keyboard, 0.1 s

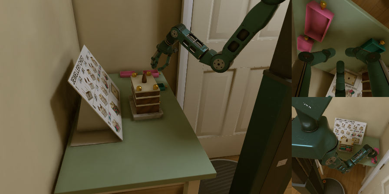R 57 436 1133, -42 91 -6, 15 0 -99, 25, tips 0 -21 152, 18 10 153, -18 10 152. Base. Camera 1331, 0 49 87, 100 1 0

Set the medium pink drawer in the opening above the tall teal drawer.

> a1 f6 w16
